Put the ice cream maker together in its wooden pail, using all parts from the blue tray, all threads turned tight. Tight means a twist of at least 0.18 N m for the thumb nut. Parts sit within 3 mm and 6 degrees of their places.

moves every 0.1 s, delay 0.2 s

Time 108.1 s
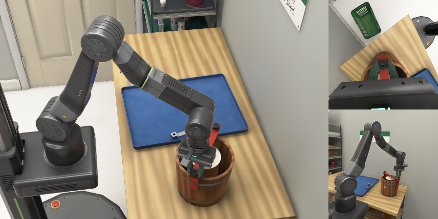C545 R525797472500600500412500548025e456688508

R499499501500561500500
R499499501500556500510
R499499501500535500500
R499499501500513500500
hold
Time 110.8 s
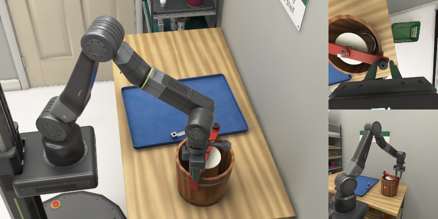C545 R526797472500600500521500402035e456688508

R499499500500440500500
R499499500500440499500
R499499501500439499500
R498499501500439500500
R499500501500440500500
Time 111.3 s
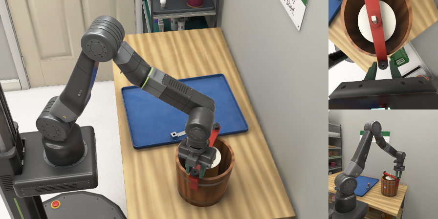C545 R526797472500600500594500466035e456688508

R499500500500440500500
R499499500500439500500
R499499501500443500465
R499499501500465499500
R499499501500487499500
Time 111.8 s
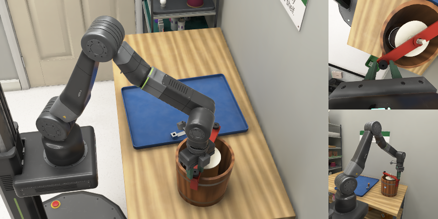C545 R526797472500600500563500577035e457688507

hold
hold
hold
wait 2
R499499501500525500500
R499499501500550500500
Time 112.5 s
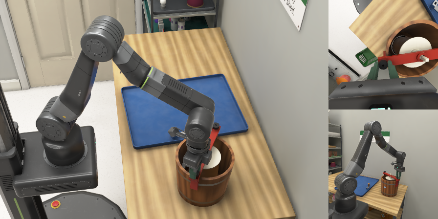C545 R526797472500600500546500589026e456688508

R499499501500560500500
R499499501500560500500
R499499501500561500500
R499499501500561500500
R499499501500560500500
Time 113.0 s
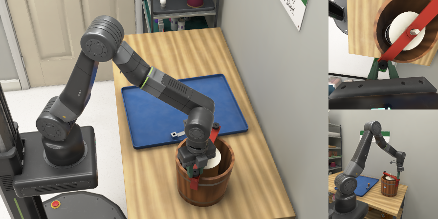C545 R525797472500600500598500518026e456688508

R499499501500558500500
R499499501500544500500
R499499501501529500500
R499499501501522500500
R499499501500520500500
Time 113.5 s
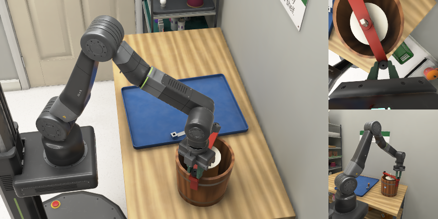C545 R525797472500600500574500433026e456688508

R500499501500520500500
R500499501501523500500
R500499501501536500500
R500499501500551500500
R500499501501559500500
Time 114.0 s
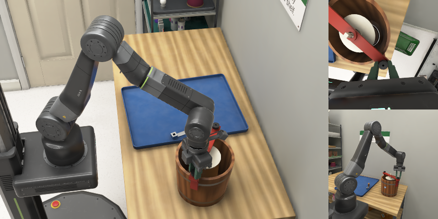C545 R525797472500600500535500406026e456688508

R500500501501560500500
R500500500500560500500
R500500500500561500500
R499500500500561499500
R499500500500561499500
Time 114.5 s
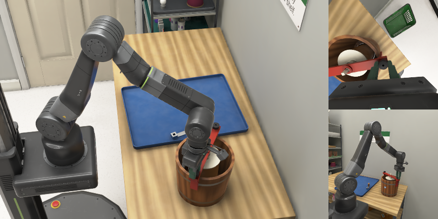C545 R525797472500600500443500418026e456688508

R499500500500561500500
R499500500500558499500
R499500500500544499500
R499500500500529500500
R499500500500521500500
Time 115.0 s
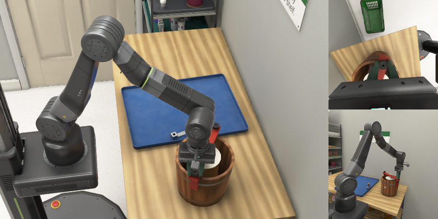C545 R525797472500600500401500516026e456688508

R499500500500520499500
R499500500500520500500
R499500500500523500500
R499500500500536500500
R499500500500548500500
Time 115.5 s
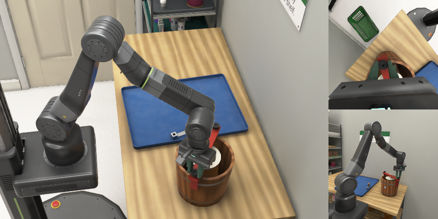C545 R526797472500600500421500561026e457688507

R499500500500542500500
R499500500500529500500
R499500500500522500500
R499500500500520500500
R499500500500520500500
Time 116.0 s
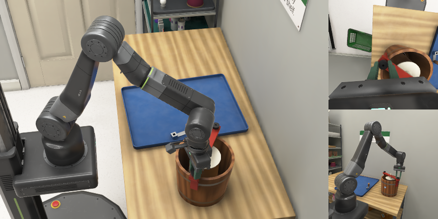C545 R526797472500600500475500597026e457688507

R499500500500519500510
R499500500500511500500
hold
hold
R499500501500500500500
